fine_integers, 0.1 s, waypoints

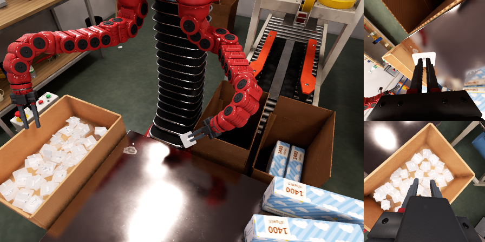R 825 -217 1026, 40 21 -89, 64 -76 11, 30. L 546 364 944, 15 -65 -75, 49 71 -51, 7. Camera 1112 584 1731, -60 -28 -75, -43 90 0
82453,-21671,102620,-28056,-10756,-7149,2954,54591,36423,94400,6121,26084,-9120,747

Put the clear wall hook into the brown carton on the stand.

82459,-21706,102635,-27957,-10744,-7112,2954,45365,43536,97023,4523,26908,-10096,580
